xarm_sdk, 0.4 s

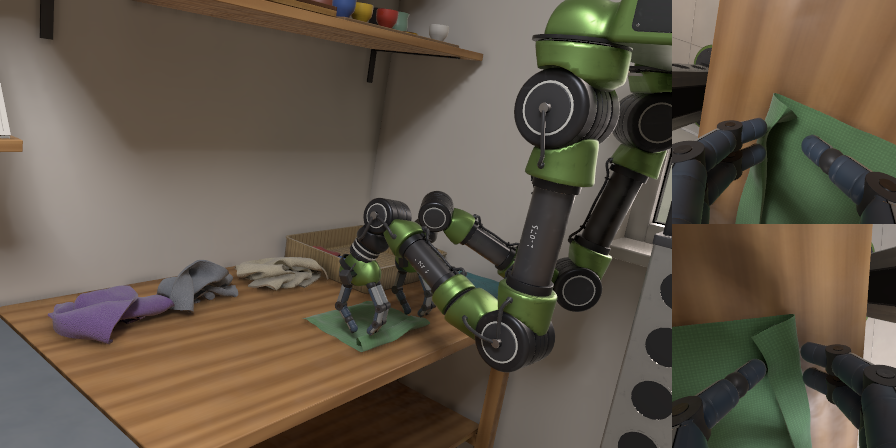R 411 12 42, -26 0 -96, -96 2 26, 28, tips 0 -23 146, 12 22 147, -12 22 147. L 412 203 43, -27 1 -96, 94 21 -26, 27, tips 0 23 146, 12 -22 147, -12 -21 146. Base. Camera -283 1156 533, 63 -74 -23, -74 -66 13
right.set_servo_cartesian([411.0, 12.1, 42.0, 164.7, -0.2, -91.1])
right.set_gripper_position(190)
right.move_thumb(0.0, -23.3, 145.7)
right.move_index(11.5, 21.7, 146.6)
right.move_middle(-11.5, 22.1, 146.6)
left.set_servo_cartesian([411.7, 203.4, 42.6, -164.8, -3.6, 101.3])
left.set_gripper_position(185)
left.move_thumb(0.0, 22.9, 145.6)
left.move_index(11.5, -21.8, 146.7)
left.move_middle(-11.5, -21.5, 146.5)
base.move(0.0, 0.0, 0.0)

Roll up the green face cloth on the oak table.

right.set_servo_cartesian([403.0, 18.3, 47.8, 176.1, 0.1, -91.1])
right.set_gripper_position(196)
right.move_thumb(0.0, -23.9, 145.6)
right.move_index(11.5, 21.5, 146.6)
right.move_middle(-11.5, 21.9, 146.5)
left.set_servo_cartesian([403.4, 185.7, 48.2, -175.9, -0.9, 99.9])
left.set_gripper_position(194)
left.move_thumb(0.0, 23.4, 145.6)
left.move_index(11.5, -21.6, 146.7)
left.move_middle(-11.5, -22.4, 146.5)
base.move(0.0, -0.1, 0.0)
